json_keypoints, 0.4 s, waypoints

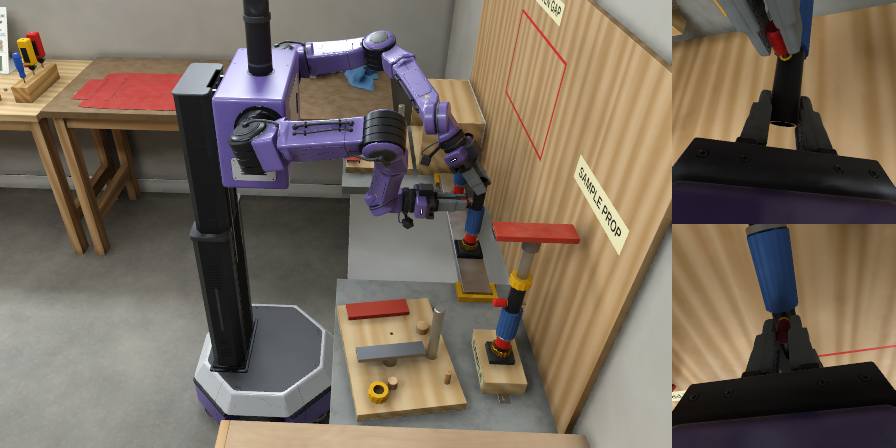R 574 -121 986, 100 0 0, 0 100 0, 16. L 619 -122 1041, 61 -28 -74, 42 91 0, 30. Base. Camera 283 -1321 1808, -2 80 -60, 100 4 1
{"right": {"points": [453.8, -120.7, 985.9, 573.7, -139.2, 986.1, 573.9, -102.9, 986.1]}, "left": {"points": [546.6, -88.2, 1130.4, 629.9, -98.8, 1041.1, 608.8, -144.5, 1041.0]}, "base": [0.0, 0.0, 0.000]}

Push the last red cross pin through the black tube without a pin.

{"right": {"points": [463.6, -120.3, 985.7, 583.5, -131.0, 985.9, 583.6, -110.7, 985.9]}, "left": {"points": [546.4, -88.2, 1130.4, 623.2, -112.6, 1040.9, 614.8, -130.8, 1040.9]}}
